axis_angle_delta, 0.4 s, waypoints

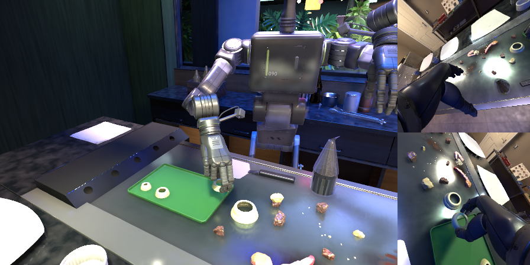R 636 -148 879, 0 0 -100, 86 52 -1, 42, tips 15 18 124, 24 75 125, 6 75 125, -10 41 60, -21 40 54. L 504 222 1099, 0 0 -100, -100 0 0, 96, tips 15 12 123, 21 -106 124, 4 -106 125, -13 -107 122, -28 -104 102. Base. Camera 1230 -24 1296, -88 -28 -40, -29 96 -3

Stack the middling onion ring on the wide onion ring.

right position: 3.8 6.5 -0.2; rotation: -0.26 -0.93 -0.25 0.2; gripper: 2.8; thumb: 0.0 0.5 -0.1; index: 0.0 -0.2 0.0; middle: 0.0 -0.3 -0.1; ring: -0.1 0.1 -0.1; little: 0.0 0.0 0.0
left position: 0.0 0.1 0.0
base: 0.0 0.0 0.0
